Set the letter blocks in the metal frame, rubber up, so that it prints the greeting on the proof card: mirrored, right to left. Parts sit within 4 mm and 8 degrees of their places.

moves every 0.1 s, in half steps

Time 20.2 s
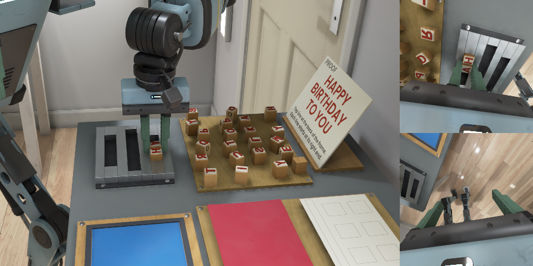C530 R428579392499600500441500420110e368537346 L489619437500600499401500485020e515561510

L501506497
L501504497
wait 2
L501502497500500500512
hold
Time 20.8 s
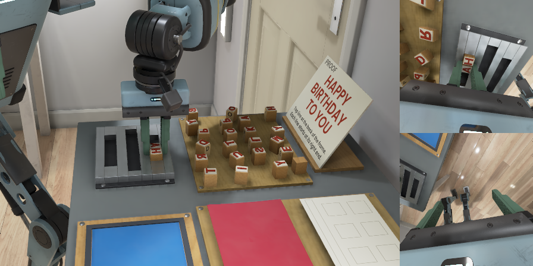C530 R428579392499600500441500420110e368537346 L489620437500600500401500484025e515561510

hold
hold
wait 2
L502484499
L504466500
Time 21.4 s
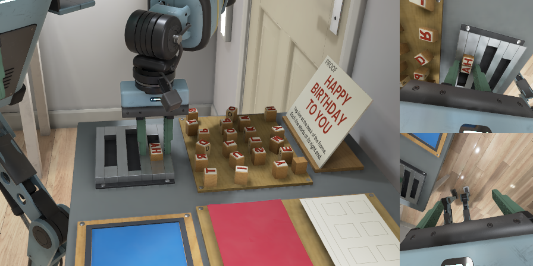C530 R428579392499600500441500420110e368537346 L489619437500600500401500484032e514561510

L514456508
L526458517500502500500
L547472528500504500500
L564488539500504500500
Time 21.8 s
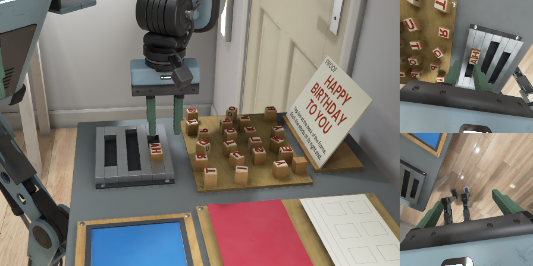C530 R428579392499600500441500420110e368537346 L494611440500600499401500486032e515557515

L573500546500506500500e506494561
L570504545500506500500e504500558
L554508533500504500500e502504543
L536514523
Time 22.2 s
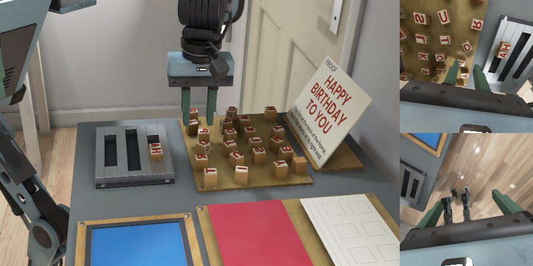C530 R428579392499600500441500419110e368537346 L509611449500600499401500489032e516557527

L518508511
hold
L500500500
hold
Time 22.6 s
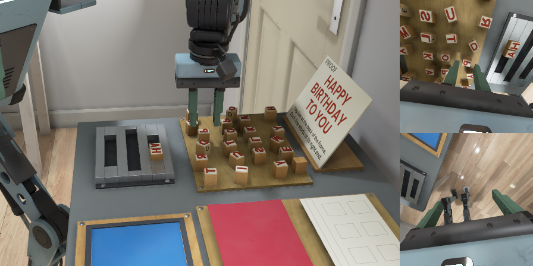C530 R428579392499600500441500420110e368537346 L511612451500600499401500490032e516558528

L500502500500502500500
L500508500
L498518501500502500500
L498526501
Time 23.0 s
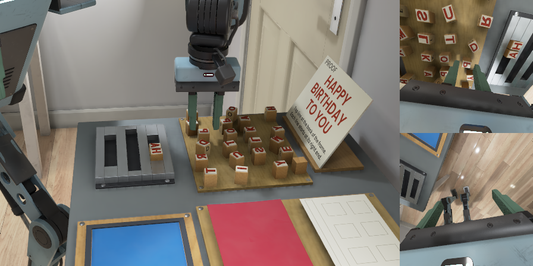C530 R428579392499600500441500420110e368537346 L511615451500600499400500491032e516559528

L500528500
L500522500
L500514500
L500506500
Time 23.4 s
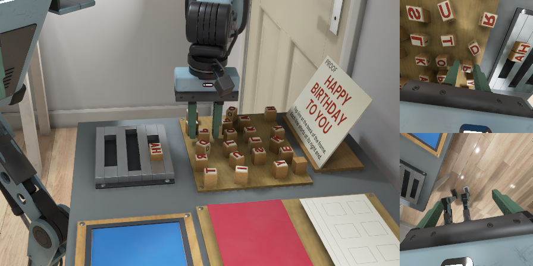C530 R428579392499600500441500420110e368537346 L511619451500600499400500491032e516561528

hold
L500500500500500500468
hold
hold
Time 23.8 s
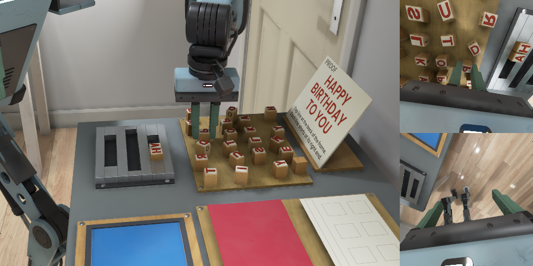C530 R428579392499600500441500420110e368537346 L511619451500600499400500491020e516561528

hold
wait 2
L500486500
L500470500
L500456500
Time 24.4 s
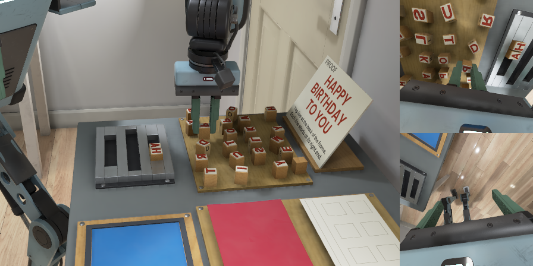C530 R428579392499600500441500420110e368537346 L511615451500600499400500491020e516560528

L496452498
L488460495
L473472490500498500500e499480487
L452484484500494500500e500486479
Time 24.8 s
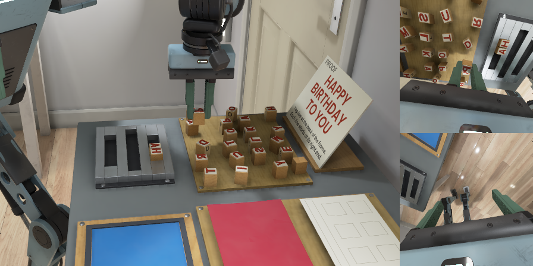C530 R428579392499600500441500420110e368537346 L507607449500600499401500490020e516556527

L434492478500494500500e498488464
L426498476500494500500
L428500475500494500500
L443518482501494502500
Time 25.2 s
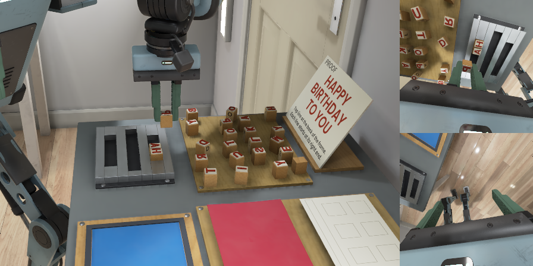C530 R428579392499600500441500420110e368537346 L491607444500600499401500485020e516554519

L463534489
L483542494
L494538497
L498522501
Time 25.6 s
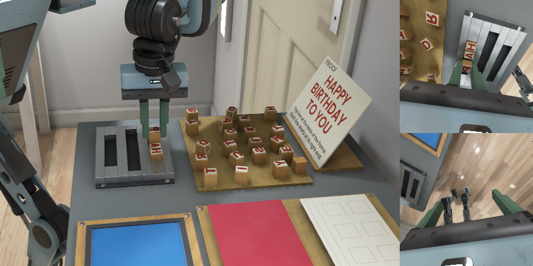C530 R428579392499600500441500419110e368537346 L488615443500600500401500484020e515559515

L500508500
hold
hold
L499502498
L500504496
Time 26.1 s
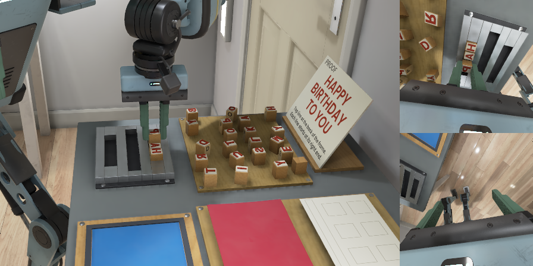C530 R428579392499600500441500420110e368537346 L488616443500600499401500484020e515559515

L500510496
L501514497
L502516496
L501514495
